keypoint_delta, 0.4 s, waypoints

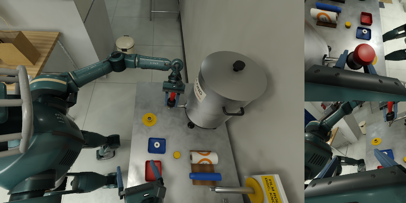R -50 547 39, -33 46 83, 93 30 21, 110. L 108 680 359, -9 74 -66, -99 0 14, 43. Base. Camera 839, 1 87 48, 100 -1 0

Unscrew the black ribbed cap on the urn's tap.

R500500500 L459499493613500484582500551 B500500500
